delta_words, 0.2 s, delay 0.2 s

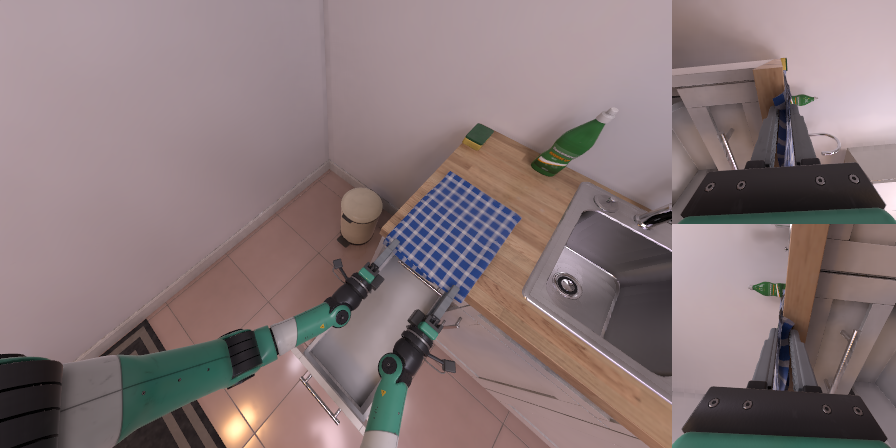R 301 598 111, 69 -3 73, 2 100 2, 16. L 166 598 239, 68 -3 73, -3 -100 -2, 16. Base. Camera 1503, 0 89 46, 100 0 0

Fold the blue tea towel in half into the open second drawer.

R up 2 close 4 L up 2 tipaway 0 close 4
